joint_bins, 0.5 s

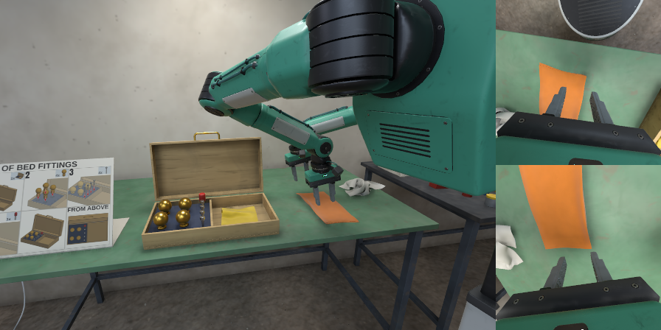R joints 73 16 -98 65 73 -81 64, 674 -119 96, -2 -20 -98, 18 96 -20, 46. L joints 82 12 -119 103 74 -52 82, 434 -54 97, -3 -19 -98, 27 95 -19, 45. Torso joints 782. Base. Camera -209 522 494, 88 -37 -30, -40 -92 -2

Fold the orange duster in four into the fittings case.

133 159 125 166 129 147 79 106 142 122 121 125 141 123 70 104 128 128 128 128
